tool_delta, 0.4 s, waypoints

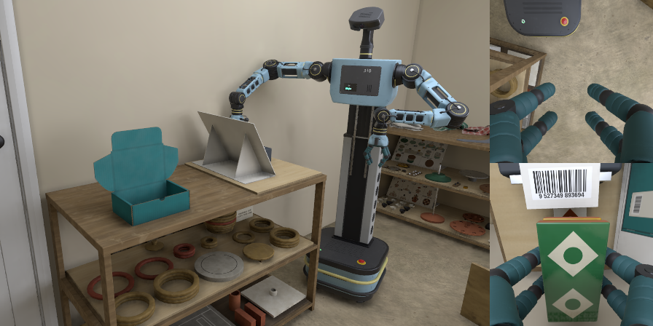R -35 456 2003, 0 100 -1, -76 0 -65, 48, tips 19 -31 130, 19 33 131, -19 33 131, -19 -31 131. L 617 475 1658, -1 100 0, 84 0 -53, 34, tips 18 25 131, 19 -25 131, -19 -24 131, -19 24 131. Base. Camera 565, 1 28 96, 100 -2 0

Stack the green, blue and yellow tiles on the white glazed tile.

R498500560500499500485t500526492i500457482m500457482r500541482 L500500500500500500501t500501500i500500500m500501500r500500500 B500500500
